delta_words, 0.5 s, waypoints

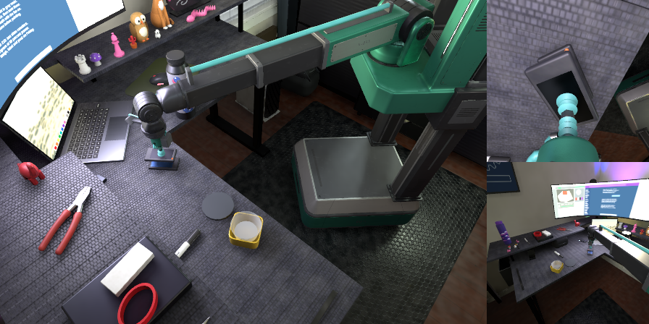R -257 783 676, 0 100 0, 26 0 97, 0. Camera 838, 0 77 63, 100 0 0

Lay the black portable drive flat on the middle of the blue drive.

R down 2 away 2 tipaway 0
